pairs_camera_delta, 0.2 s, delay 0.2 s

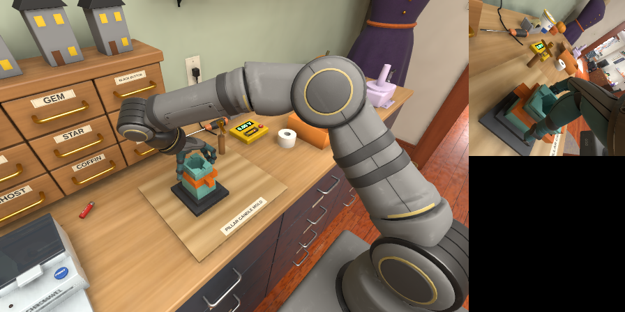R -100 29 596, 2 78 63, 73 -44 53, 81, tips 13 -9 104, 17 87 105, 4 88 105. Base. Camera 513, 0 -76 -65

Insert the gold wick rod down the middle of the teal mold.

position x=+3 y=-46 z=-24 rotation rx=-0.1 ry=-3.7 rz=-3.1 grip=-22 thumb thumb_x=+0 thumb_y=+14 thumb_z=+1 index index_x=+0 index_y=-13 index_z=+1 middle middle_x=+0 middle_y=-12 middle_z=+0 | base forward=+0 left=+0 turn_left=+0.0
